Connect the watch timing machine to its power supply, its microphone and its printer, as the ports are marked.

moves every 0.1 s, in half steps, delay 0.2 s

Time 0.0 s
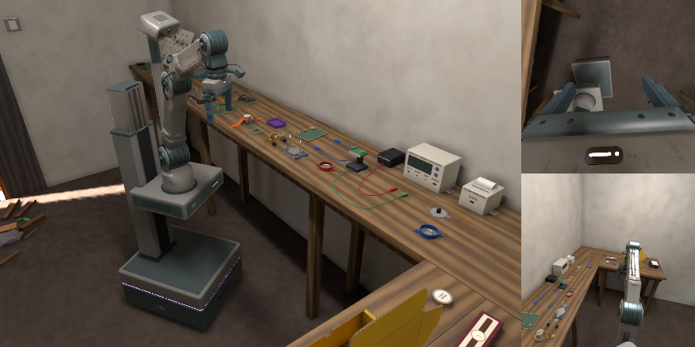C530 R462621557500600500460500409110e418608616

hold
B503500496
B511500485
B522499470
R502502496 B532499455
B541498444
R499500499 B548497436
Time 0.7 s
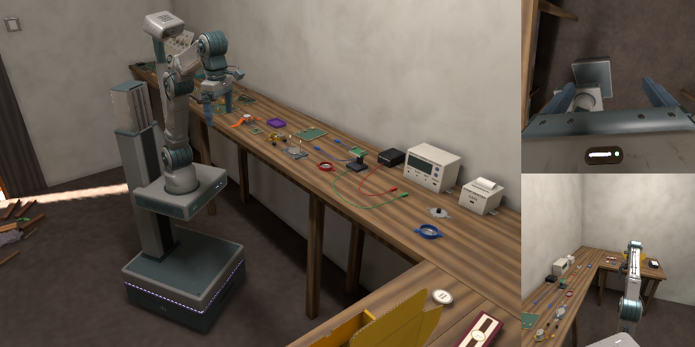C530 R462621550500600500454500411110e420608613

B552496429
B554496427
B555496427
B553496431
B548497436
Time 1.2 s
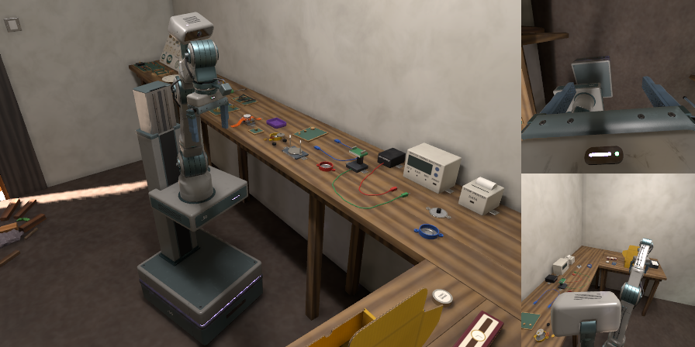C530 R458621519500600500433500425110e432608592

B541498446
B533498457
B523499469
B512499484
R503498503 B505499497
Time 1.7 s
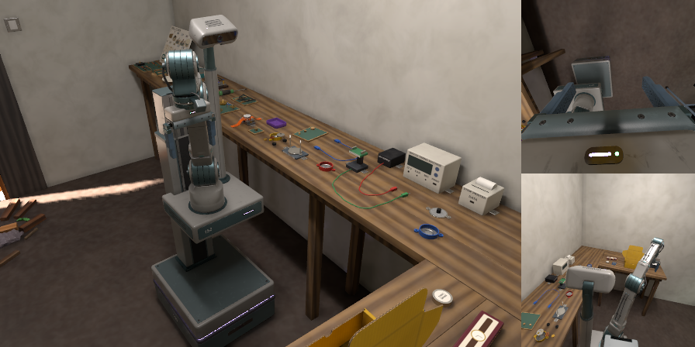C530 R449621495500600500419500441110e440608571

B509499500
B519499500
B531499500
B541499502
B549500504
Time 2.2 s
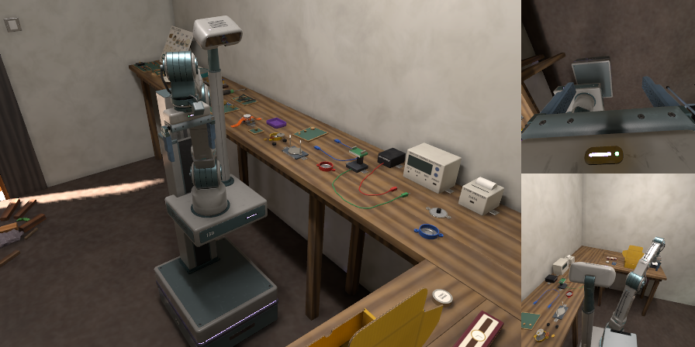C530 R450621491500600500418500443110e442608565

B556500504
B561500503
B565500502
B568500502
B569500502
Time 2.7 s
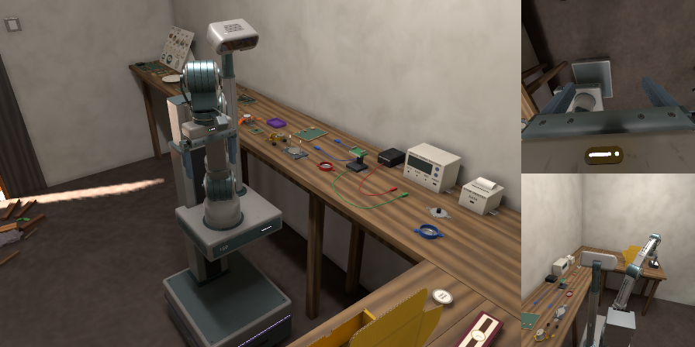C530 R467621466500600500418500443110e458608543

B568500502
B564500502
B560501502
R499500501 B554501502
B547501501
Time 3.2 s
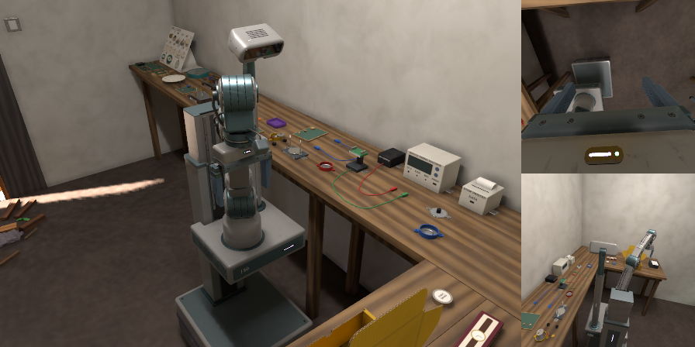C530 R486621439500600500418500443110e479608513

B538501500
B528501499
B518501499
B508500498
hold
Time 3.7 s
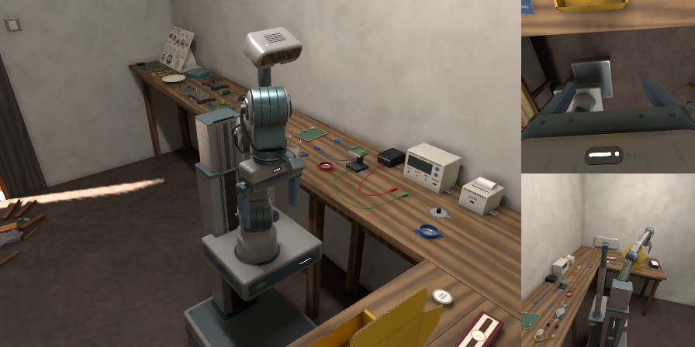C530 R501621419500600500419500442110e492608494

hold
hold
hold
hold
R525502504499496499460
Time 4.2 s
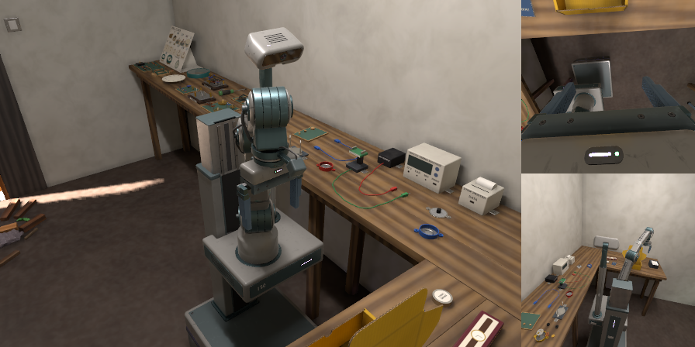C530 R501621418500600500418500442110e493608492

R555504510499490499460
R585506520497482497460
R605508523496480496460
R615512528496478496460
R619512533496476496486
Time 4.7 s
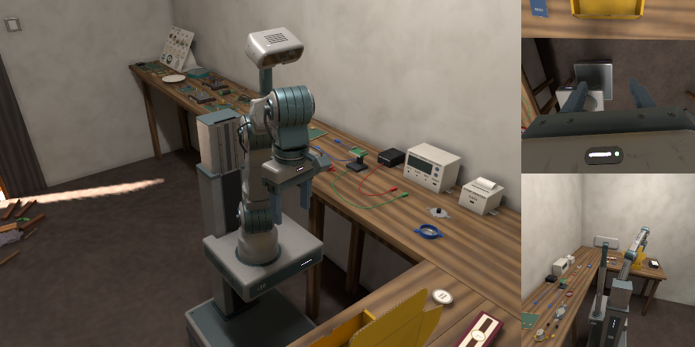C530 R511622420502600499423500437069e496608495

R619514538496476496500
R615516544496476496500
R611518551496476496500
R606520557496476493500
R603524566496476493500
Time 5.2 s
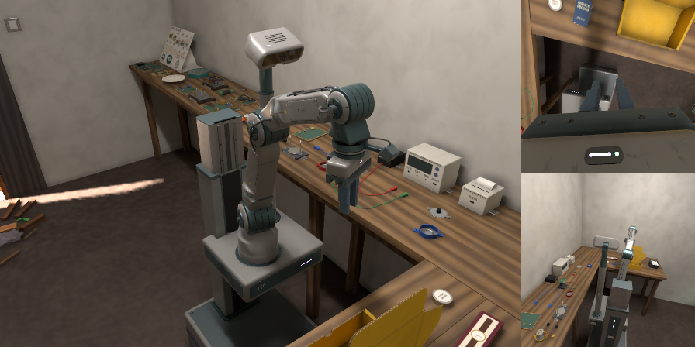C530 R546626431506600496440500420025e501606500

R596526573497476494500
R590528581497476494500
R584530583497476494500
R578534589499476493500
R573538593499476493500
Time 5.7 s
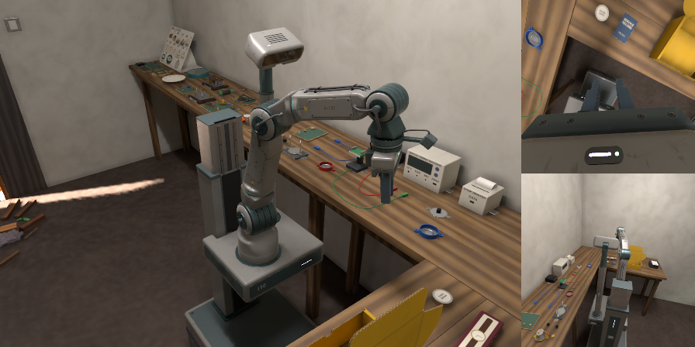C530 R572633450512599494459500409025e504605508

R565538598499476493500
R560540599499476493500
R555542602499476493500
R552544604500476494500
R549546604500476494500
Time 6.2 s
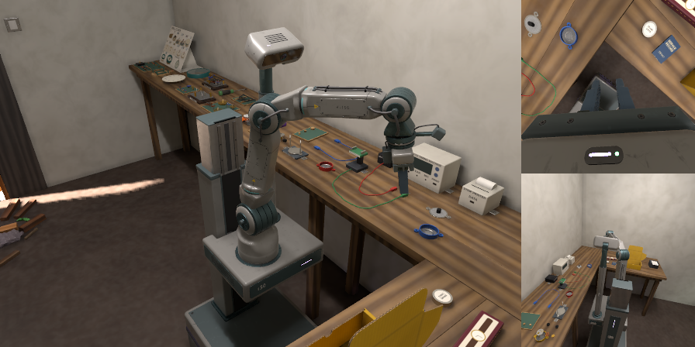C530 R590644476519598496481500402025e503604516

R547548603500476494500
R546550604500476494500
R546552604502476493500
R545554603502476493500
R542554603502476493500
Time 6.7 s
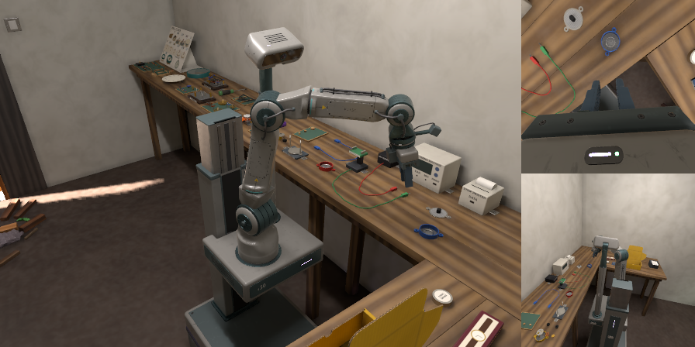C530 R603657504524597501503500400025e503603520

R542556603502476493500
R543558601502474493500
R543560601502470493500
R541562598502470493500
R535566589502476493500
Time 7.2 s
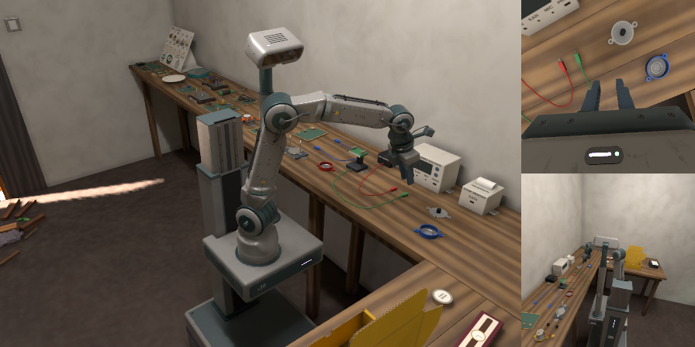C530 R615672531528596508526500403025e510605519

R530566578503484494500
R523556555502490496500
R515542535500492497500
R506522516
hold
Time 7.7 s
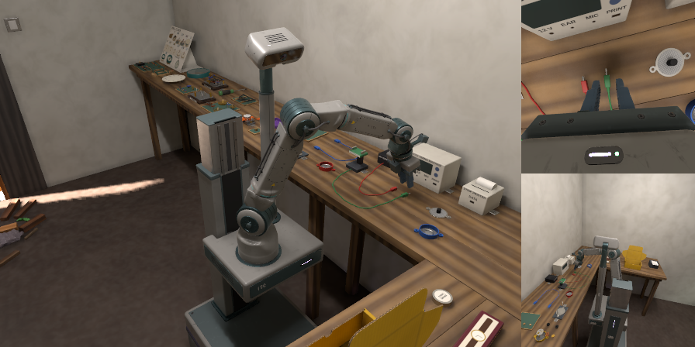C530 R623689551531594514542500409025e524609517

hold
hold
hold
R497516497
R497530494
R497534494
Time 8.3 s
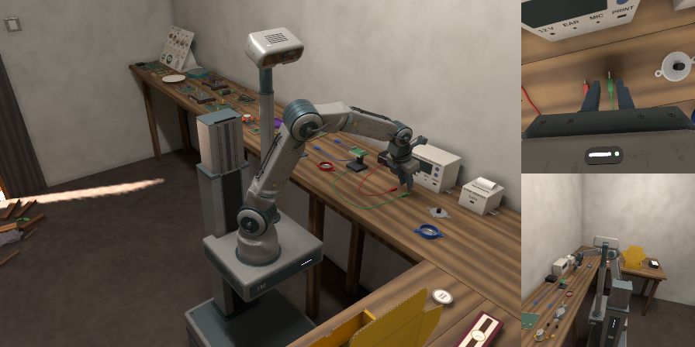C530 R624690552531594514543500410025e526610517

R497528497
R499524499
R499520499
R499512499500498500500
R500504500
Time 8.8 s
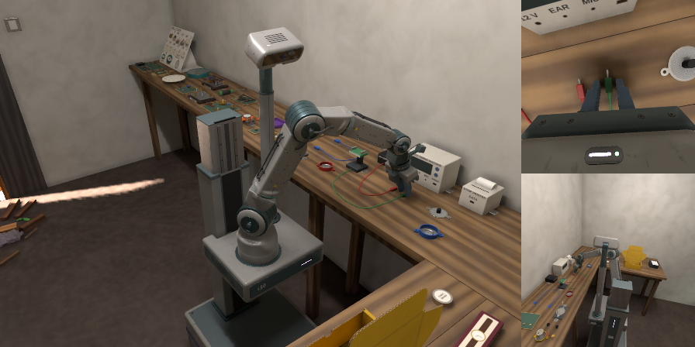C530 R623698551531594514543500410025e528611516

hold
R500500500500500500475
hold
hold
hold
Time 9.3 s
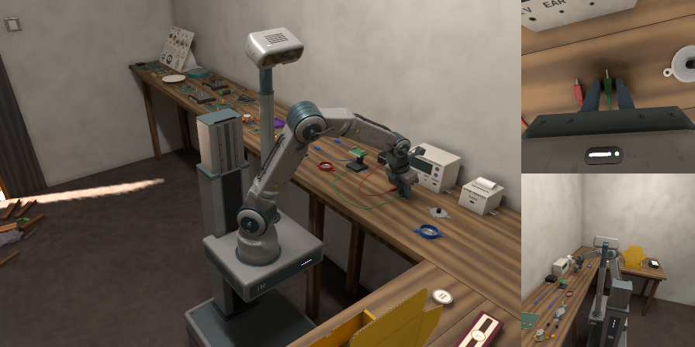C530 R623700551531594515544500410014e529611516

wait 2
R508478506500496500500
R519460512500492500500
R540464523501486501500e536518489
R557480532501484501500e560532489
R554492529499486501500
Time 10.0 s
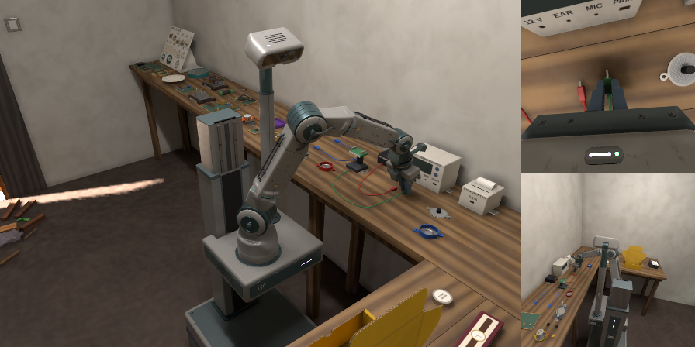C530 R624697552530594515546500411011e529611516

R537496523500492500500
R527498518
R522502515500498500500
R514500509
hold
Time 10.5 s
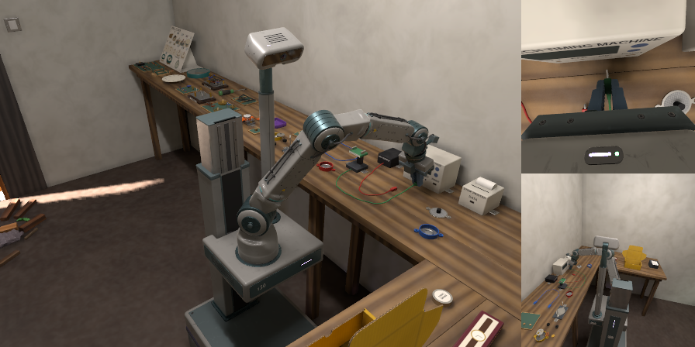C530 R637693559527594519555501417011e542618515

hold
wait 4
R499498501
hold
hold
hold
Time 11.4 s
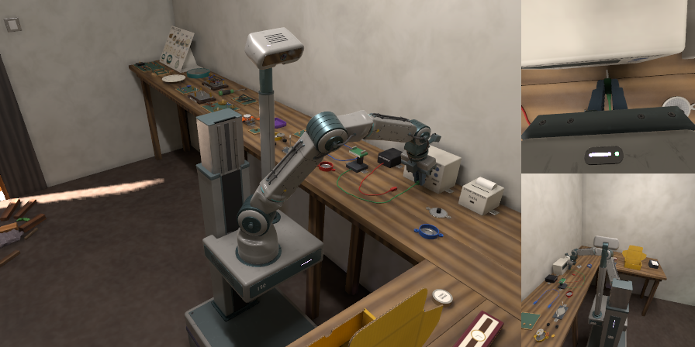C530 R638693561527594519556500417011e544619516

R503500503
R507500505499502499500
R511500506
R512498508501500499500
R517500509
R522500515
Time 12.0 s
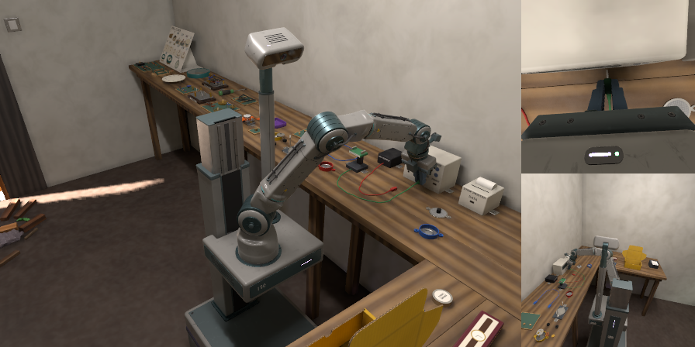C530 R640692562528594518555500416011e545620516

R525498518
R526500520
R523500520
R518500514
R508498509
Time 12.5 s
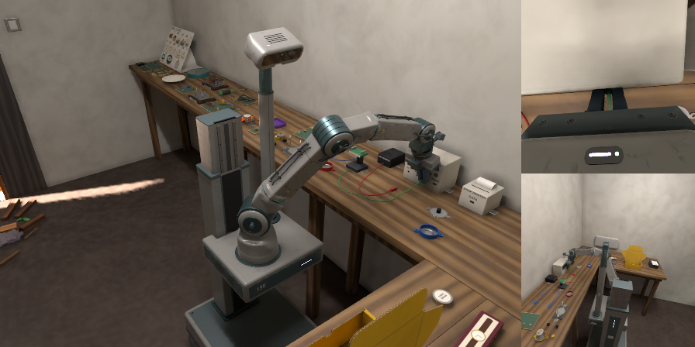C530 R643693564526595518555500417011e549623518

R499498501
R496498501
R496498501
R496498501
R494498500
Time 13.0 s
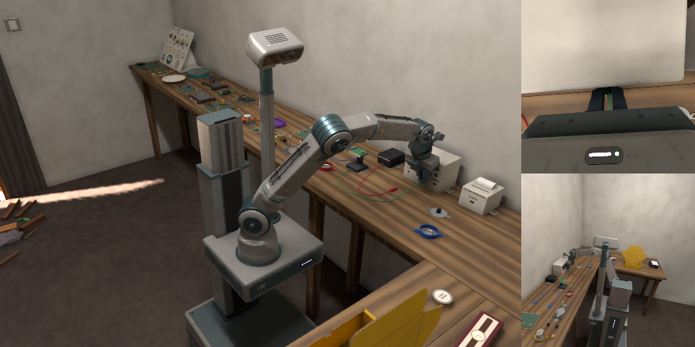C530 R643693564528594518555500416011e548622518

hold
R496498501500500500514
hold
hold
hold
R497496500
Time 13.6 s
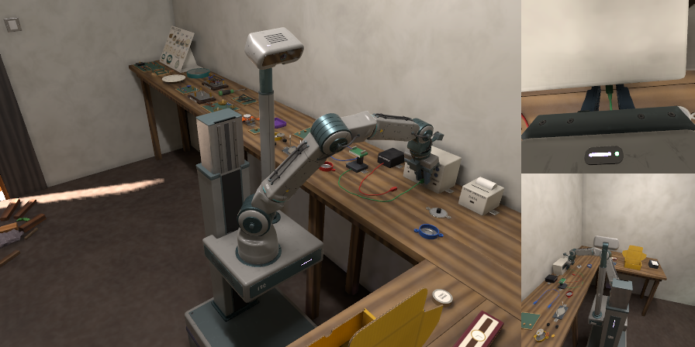C530 R643692564529594518555500416025e547622518

R487482495
R473468492
R447474492500502500500
R422490495500504500500
R411500497500506500500
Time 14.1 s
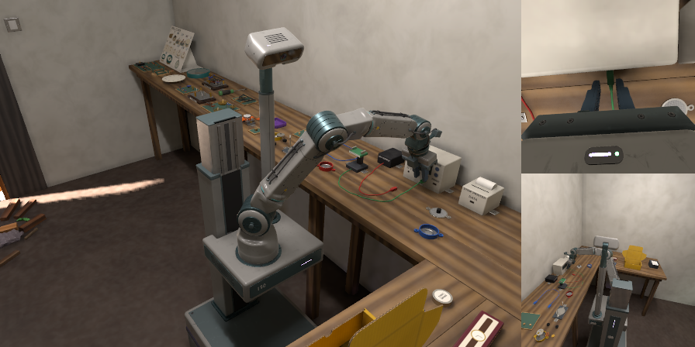C530 R639688562529594518555500416025e544619517

R414506497
R431508498500504500500
R452506498
R477504499
R494502500501500501500
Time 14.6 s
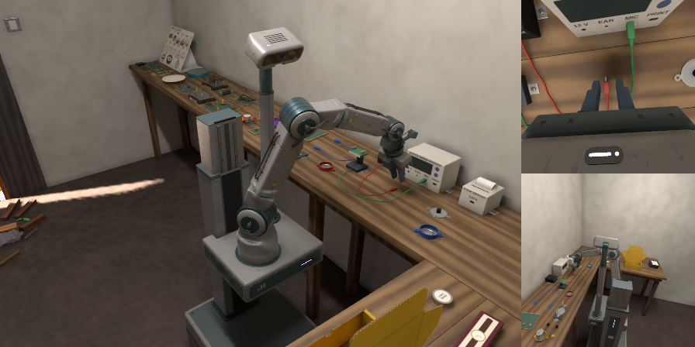C530 R618689562530594517551499414025e524609519

hold
hold
R499516501
R499534501
R500538500
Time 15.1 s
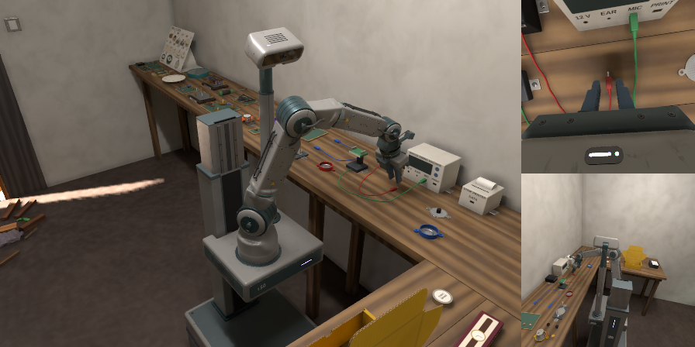C530 R616690562530594518551500414025e522608519

R500530500
R500524500
R500522500
R500514500
hold
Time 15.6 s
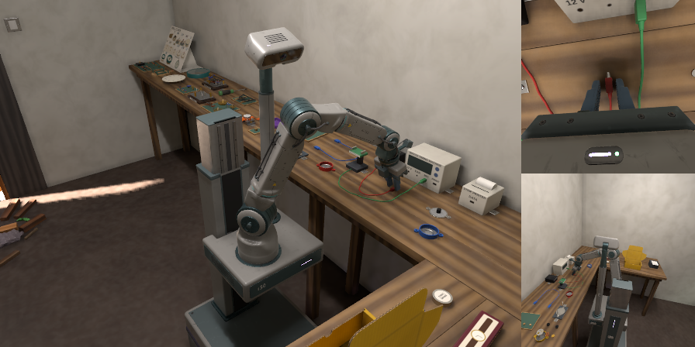C530 R616698562530594518551500414025e525609518

hold
R500498500500500500475
hold
hold
hold
hold
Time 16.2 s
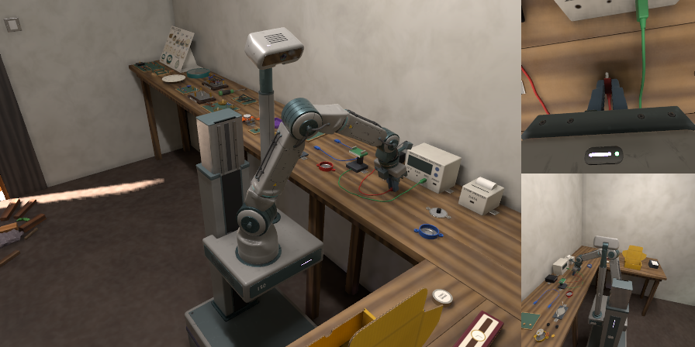C530 R616699562529594518551500414011e526610518

hold
R507478507500498500500
R515458519500496500500
R529462541499494501500
R543478559499494501500
R541492554
R531496540500498500500
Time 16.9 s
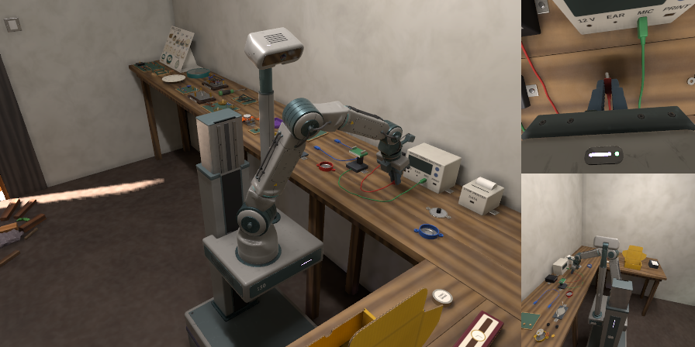C530 R618694565529594518553500415011e528610519

R524498527
R523502520
R512502510
R503500503
hold
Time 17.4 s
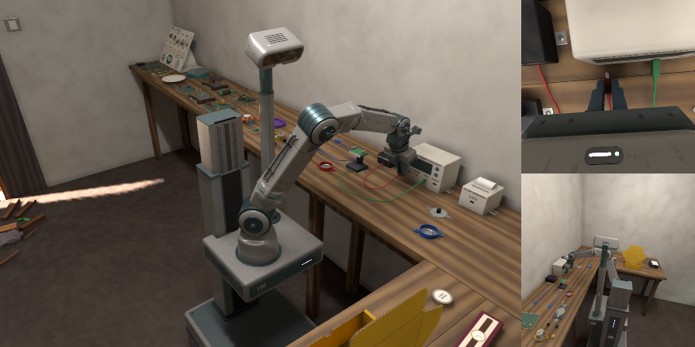C530 R627692576527594518555500416011e539616523

hold
R506498503
R510498505
R512500508
R511500506
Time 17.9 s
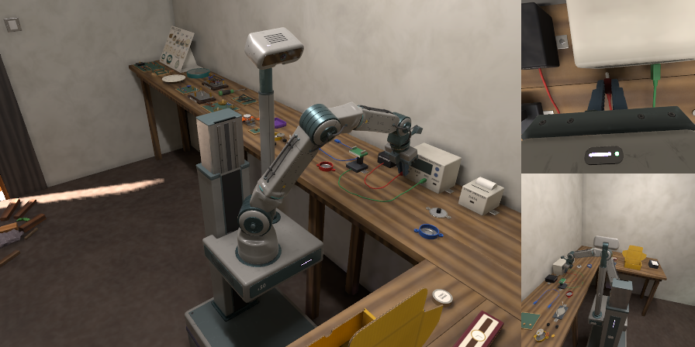C530 R629692577528594518555500416011e540616523

R514500509
R518498514501498499500
R522498515
R526498520
R522498518
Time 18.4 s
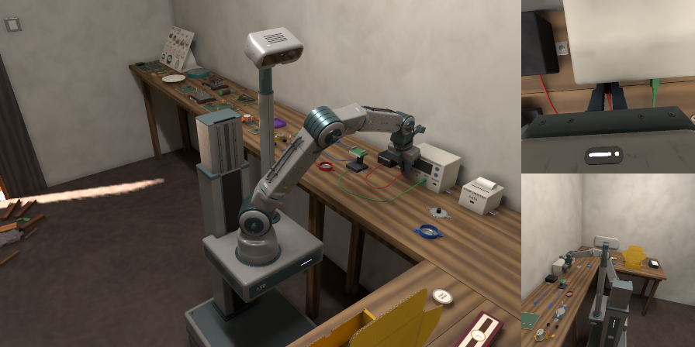C530 R632692579526595517555500417011e543619524

R519498515
R508498509
R499498501
R496498501
hold
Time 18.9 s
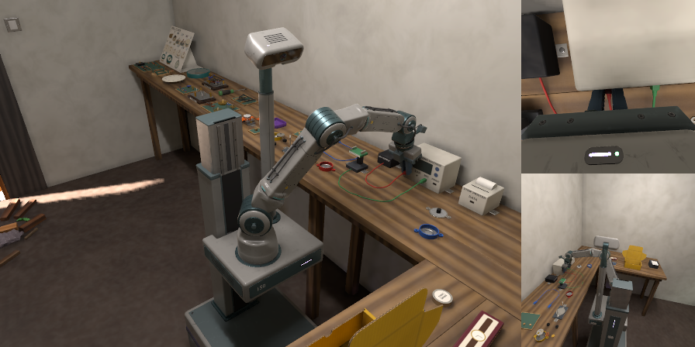C530 R633692579526595517555500417011e544619525

R496496501
R497496500
R497496500500498500514
hold
R497498500
hold
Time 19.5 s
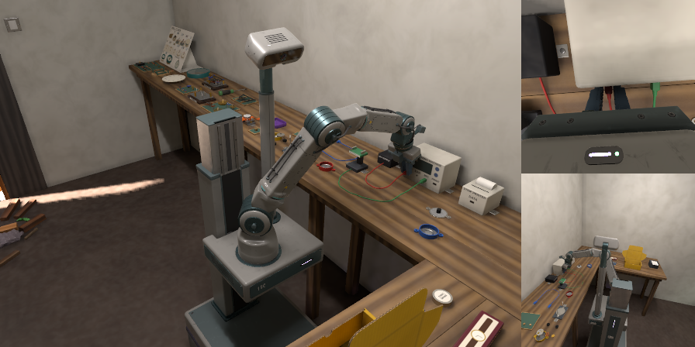C530 R632692579528594518555500417025e543618524

R497496497500500500504
R485480489
R467460479500498500500
R445438469501494499500
R431426468500490500500
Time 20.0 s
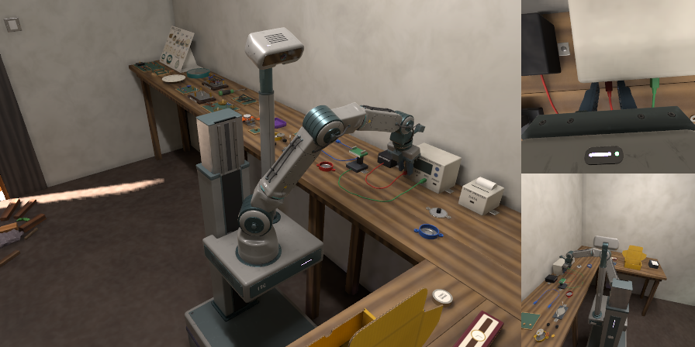C530 R631690579528594518556500417029e541617524

R421430491500484500500
R418444523501472501500
R419466560500458503500
R424486588499446501500
R426498603500442500500
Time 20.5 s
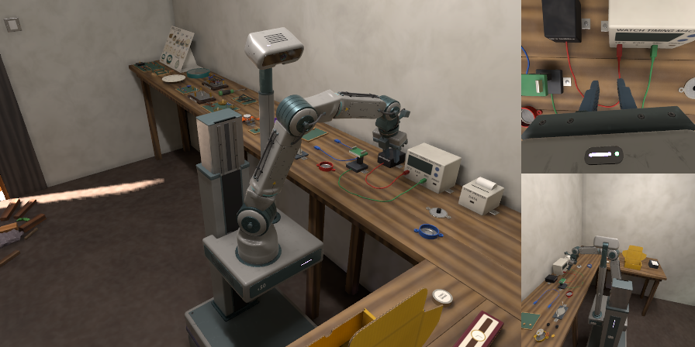C530 R615675574527594521564500423029e521607522

R426498605500444500500
R424498607501446501500e527508508
R427500607501446501500e538512509
R427500604500446500500e543516518
R426500605500446500500e548520526
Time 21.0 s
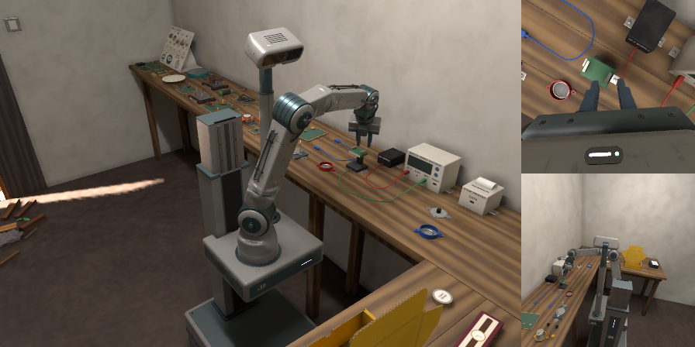C530 R594672599513594531592499462029e521607525

R427504601501444501500e555526534
R430508596503444500500e559532541
R432524594501450499500
R435542592500458500500
R441560581500462500500
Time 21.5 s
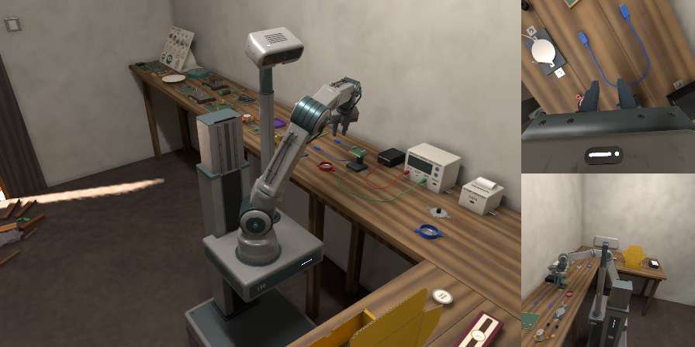C530 R575673626496594533599500513029e535614533

R450566570501464501500
R461554552501472501500
R474538537501482499500
R486518518501490499500
R496506504
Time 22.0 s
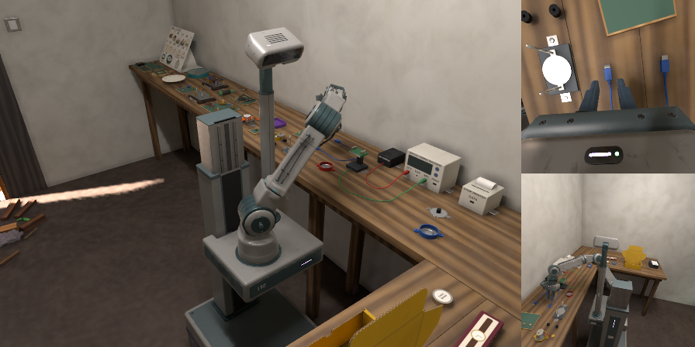C530 R559686648483594529587501549029e546624548

hold
hold
R500516500
R503532500
R503536500500502500500
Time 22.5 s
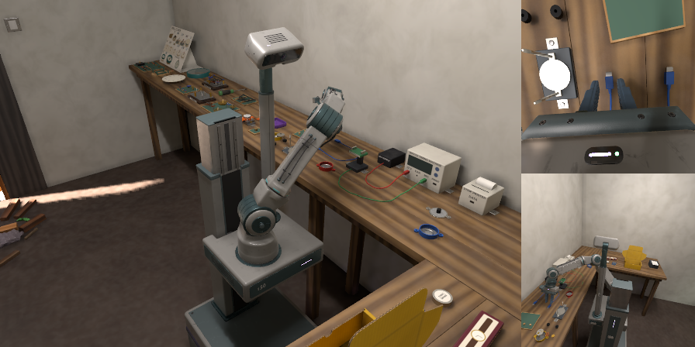C530 R557689652482594529584500554029e547626550

R500530500
R500526500
R500522500500500500471
R500512500
hold
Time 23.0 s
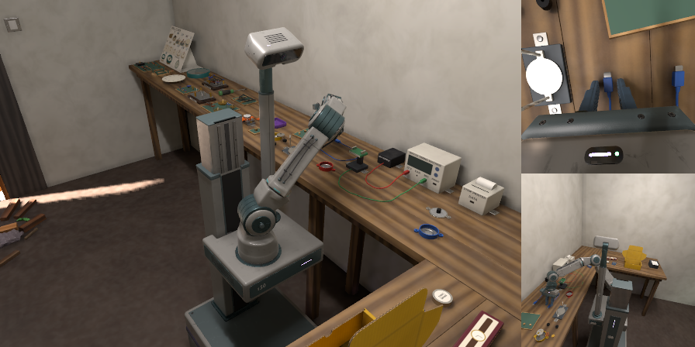C530 R557698652482594529585500553029e549627551

hold
R499498499
R499476499
R500444500
R500412500
R500392500
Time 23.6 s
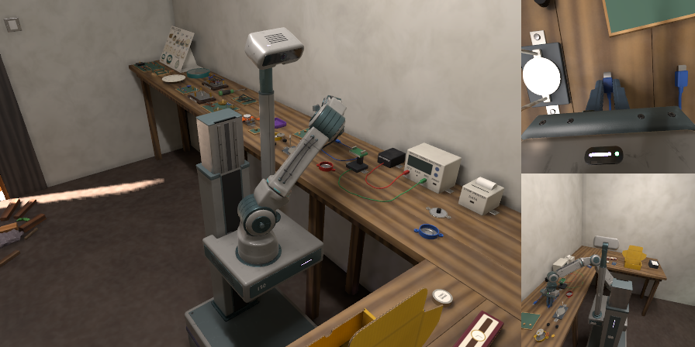C530 R557697652482594529585500553015e549627550

R501384499
R500390500
R500414500
R497440500
R500470500
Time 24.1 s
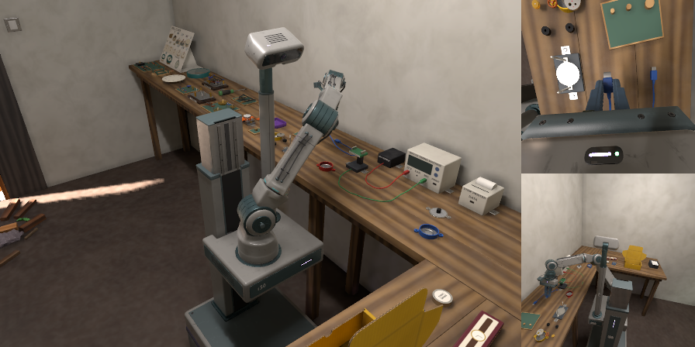C530 R557673652482594529585500553015e543623551

R500490500
hold
hold
hold
hold
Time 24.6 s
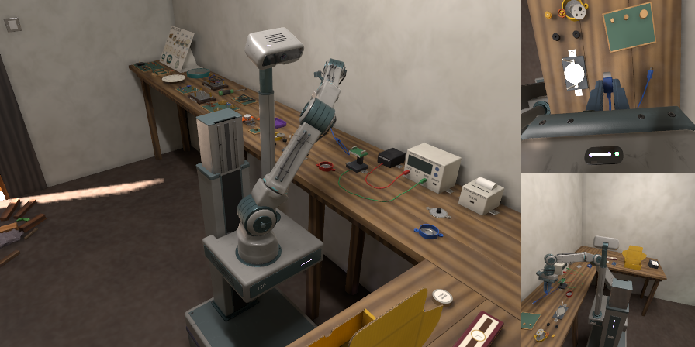C530 R557662652482594529585500553015e542622552

R501470504512500495500
R504434510522500488500
R505394512535500482500
R506372516542500478500
R506358516547500474500
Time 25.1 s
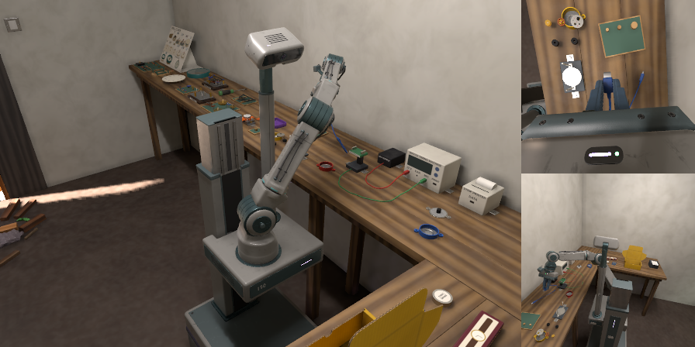C530 R557655653486592536584492553015e539620550

R506352519548500475500e466474463
R508350517548500475500e472480469
R509352516549500474500e474484475
R505350517549500474500
R506348513549502474500
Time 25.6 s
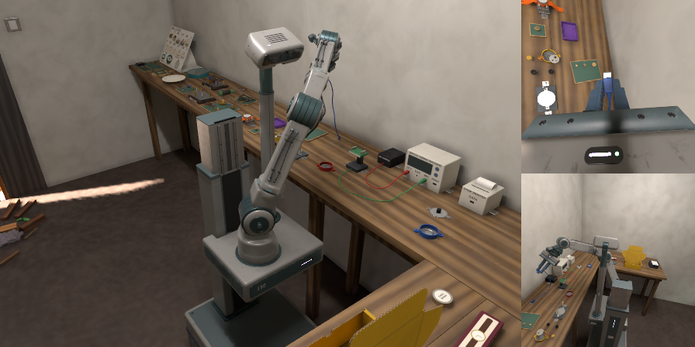C530 R560614658505567574577450540015e530612540

R513348502552502471500
R518352481554502470500
R531376445541512479500e488490448
R545406413526522490500e483490440
R549446393510526499500e469486436
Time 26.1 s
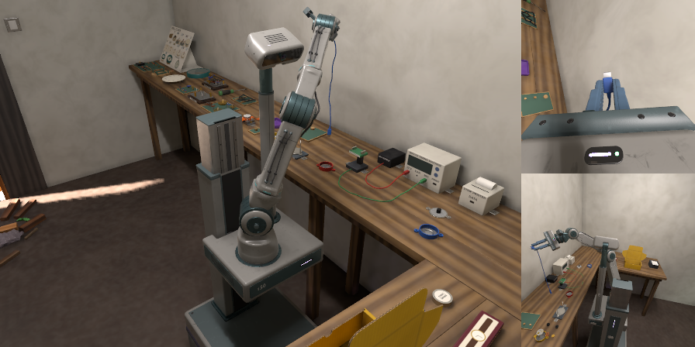C530 R562575657519525595561421509015e524609534

R548480389498528507500e456486440
R546500390492528510500
R546506390492526510500
R549510388492526510500
R553512377492526510500
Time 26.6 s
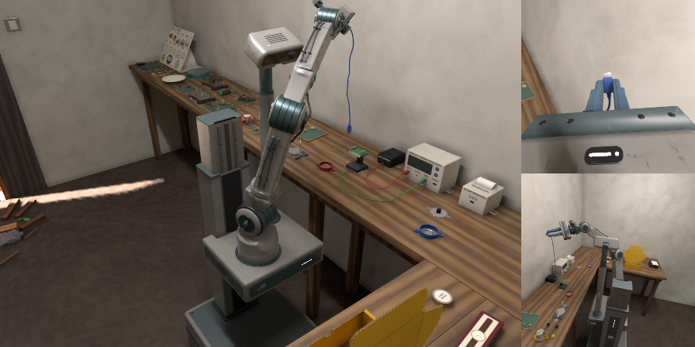C530 R575566629541522588562422491015e516606518

R556512368492528510500
R556512363492530510500
R555512364491530511500
R555512364491530511500
R556516365491532511500
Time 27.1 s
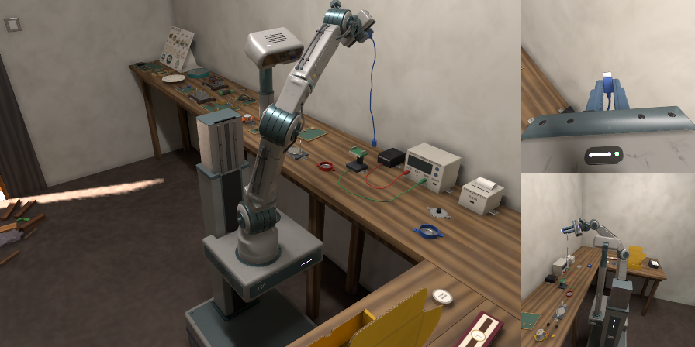C530 R589569595560532574565427479015e510607503

R556526368490534509500
R557542375490534512500
R560570391493532520500
R557596413496530528500
R551616443500526533500
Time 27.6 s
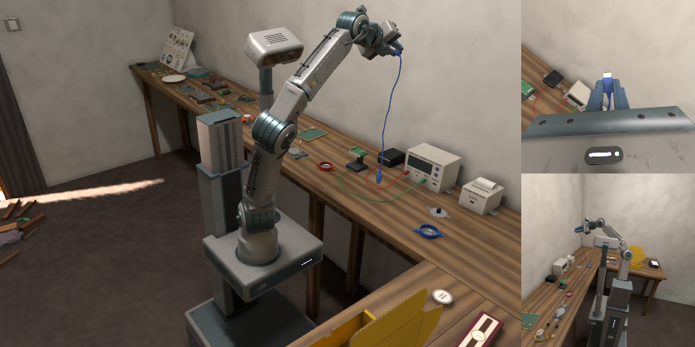C530 R604577560574545551565432466015e505608496

R544630468503524536500
R539638486504522534500
R534638496503520533500
R533638497503518533500
R534638496503518533500e535504512
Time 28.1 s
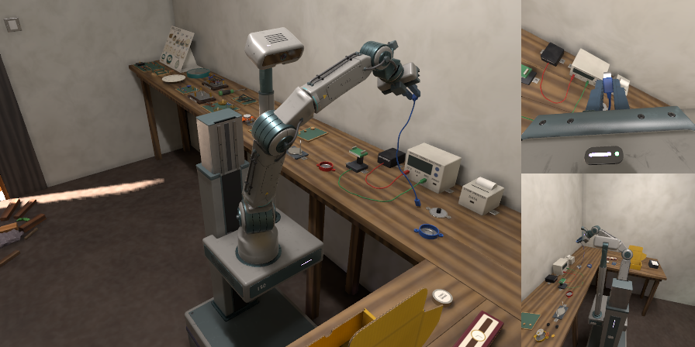C530 R617610549567566535572453449015e505609494

R534638496503518533500e545508508
R533638497504520531500e554512505
R533638497503520530500e564518502
R533638497501518531500
R533636497503518533500
